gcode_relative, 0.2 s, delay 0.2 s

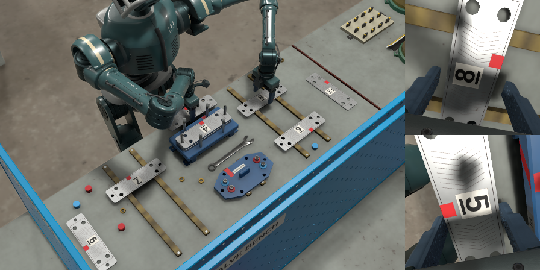R 188 62 855, 0 0 -100, 100 -4 0, 63. L 316 361 856, 0 0 -100, 100 -2 0, 76. Base. Camera 1197 -698 2364, -47 39 -80, 64 77 0

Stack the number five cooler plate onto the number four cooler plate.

T1 G91 G1 X8.6 Y-5.4 Z45.1 A0.1 B0.0 C0.5 S52.9
